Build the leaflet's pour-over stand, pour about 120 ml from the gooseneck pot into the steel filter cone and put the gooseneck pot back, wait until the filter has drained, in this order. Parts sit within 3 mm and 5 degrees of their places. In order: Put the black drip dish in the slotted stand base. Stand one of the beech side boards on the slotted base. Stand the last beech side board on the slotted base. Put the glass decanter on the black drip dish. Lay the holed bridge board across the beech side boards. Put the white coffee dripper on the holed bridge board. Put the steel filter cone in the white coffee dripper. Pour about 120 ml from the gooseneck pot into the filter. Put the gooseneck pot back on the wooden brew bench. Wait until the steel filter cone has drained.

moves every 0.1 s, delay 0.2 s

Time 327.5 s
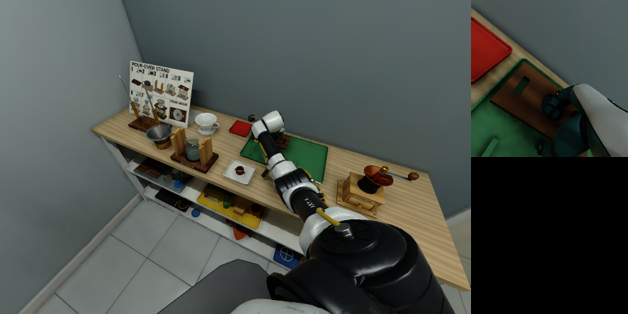C547 R548650424500600500542500591040t515519624i524574625m506574626r490540566l479540559e546605320 E465544

Rt500512500i500488500m500487500
Rt500512500i500488500m500487500
Rt500512500i500488500
Rt501504498i500498499m500497498
Rt501512496i499496498m500494497r500500498l500500499
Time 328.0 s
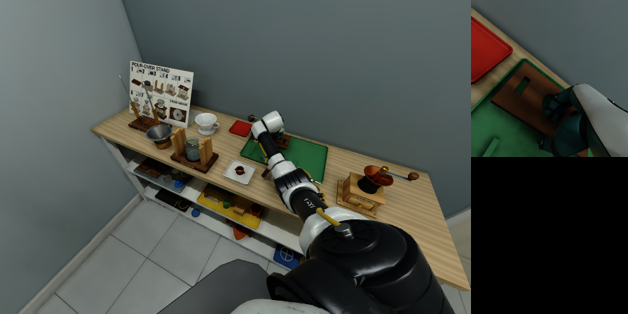C547 R548650424500600500542500591024t515527625i524566626m506565626r490540566l479540559e545605320 E465544

Rt502521492i498492496m499491495r500500497l500500497
Rt502523492i498490496m499489495
Rt502522493i498489497m499488495r500500497l501501498
Rr500500497l501501498
Ri499489497l501501498
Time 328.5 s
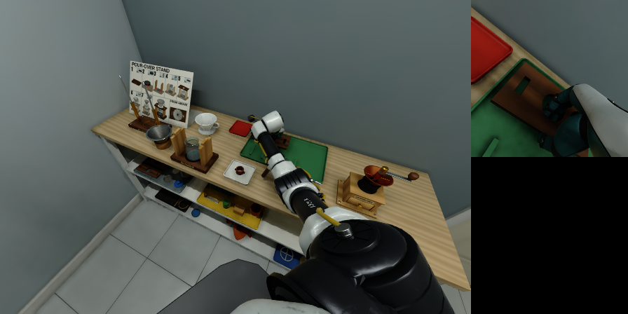C547 R548651424500600500542500591020t515529624i523564625m506564626r490540563l478540557e545605320 E465544

Rr500501497l500500498
hold
Rr500501497l500500498
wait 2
R500492498r500501499l500501498
R499485498
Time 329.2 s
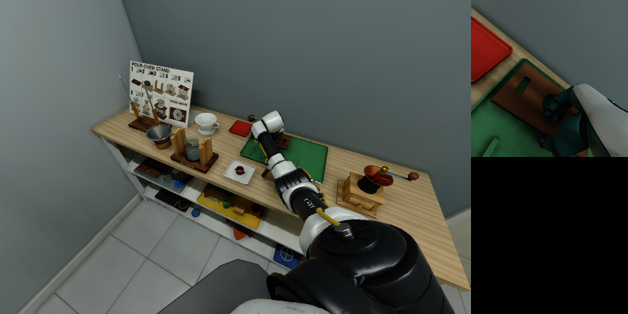C547 R548650424500600500542500591020t515528624i524564625m506563625r490541558l478541553e545605320 E465544

R498474495
R495466491501499500500r500501499
R489464480502495499500
R481467469502492499500
R475473460502490499500
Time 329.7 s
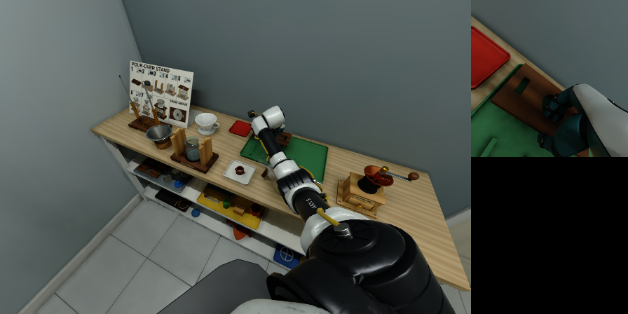C547 R547643422500600501542499591020t515528624i524564625m506563626r490542556l478542551e548605319 E465544

R473475457503489500500
R472477455503489500500
R472477455502489500500
R472476456502489500500
R472476456503488500500
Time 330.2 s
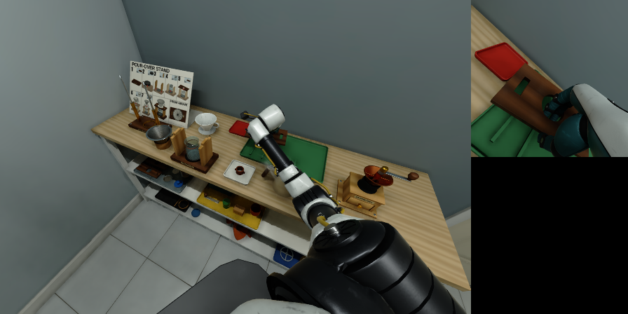C547 R536630404501600506526494596020t515528624i524564625m506563626r490543556l478542551e560612309 E465544

R472477455503488500500
R471477455502488499500
R471477456502489499500
R471477456503489500500
R473479459503490500500
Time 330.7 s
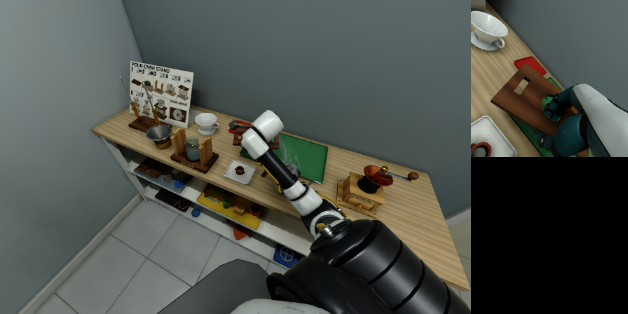C547 R523619383500599511507489599020t515528624i524564625m506563626r490543556l478542551e564617300 E465544

R477481464502491500500
R482485473501493500500
R488490483501495499500
R494494492
R497497496500499500500
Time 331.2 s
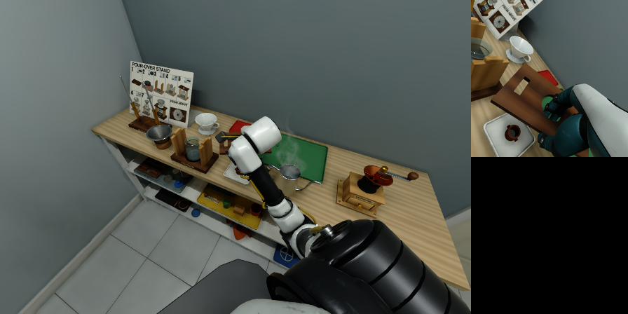C547 R512610365498599516491484598020t515528624i524564625m506563626r490543556l478542551e549625293 E465544

hold
hold
hold
hold
hold
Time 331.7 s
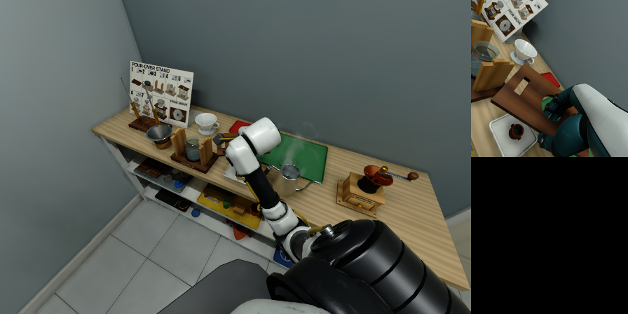C547 R510609363498599516489484598020t515528624i524564625m506563626r490543556l478542551e546626292 E465544

R498498499
R497499499
hold
hold
hold
hold
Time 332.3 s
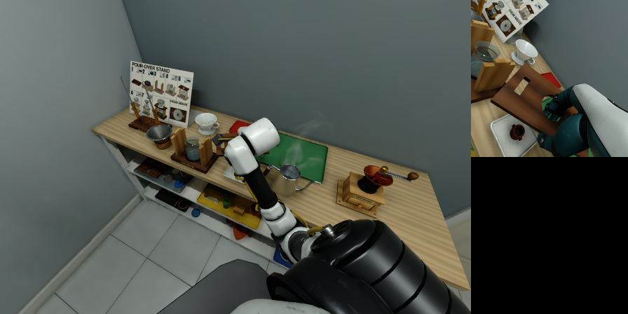C547 R510609363498599516489484598020t515528624i524564625m506563626r490543556l478542551e544627292 E465544

B503503498
B507508494
B512515489
B517521485
B523527481
B528533477
B532538473
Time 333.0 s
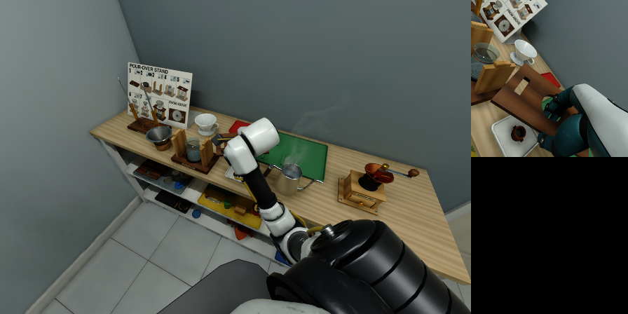C547 R509609362498599516489484598020t515528624i524564625m506563626r490543556l478542551e542627292 E465544

B536542469
B540545466
R498498500 B543549464
Rt501522493 B546552462
B548554460
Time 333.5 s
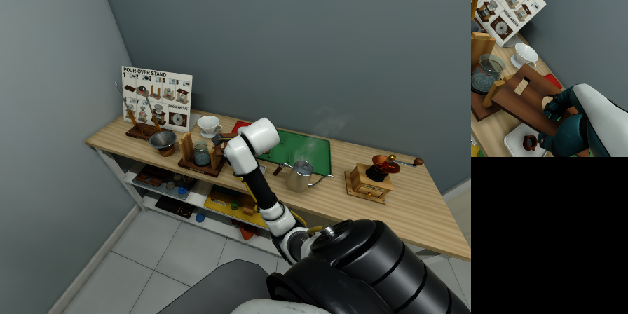C546 R509609363498599516489484598020t515528624i524564625m506563626r490543556l478542551e543627292 E465544

B549555459
B550557458
B550556459
B550557458
B547554460
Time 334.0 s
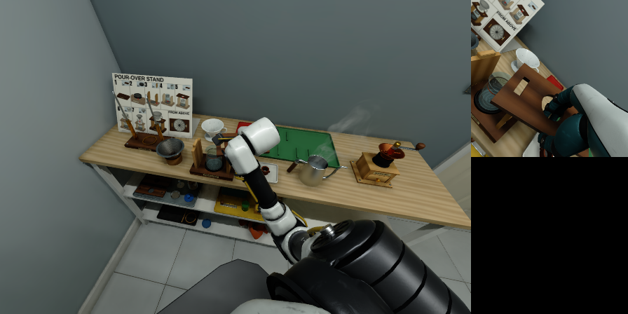C547 R510609363498599516489484598020t514528624i524563625m506564626r490543556l478542551e545627292 E465544

B546552461
B544549464
B541547466
B537543469
B533539472
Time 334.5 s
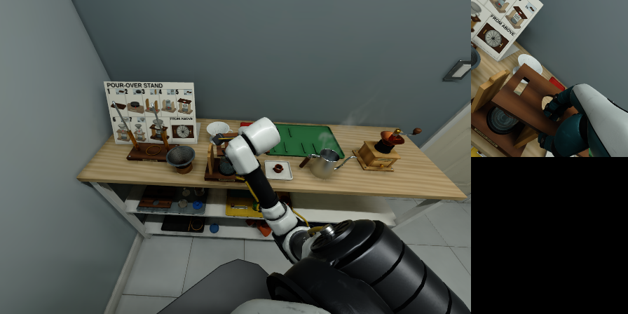C546 R510609363498599516489484598020t514528624i524563625m506564626r490543556l478542551e543626292 E465544

B529534475
B525529478
B519522483
B514517488
B509511493
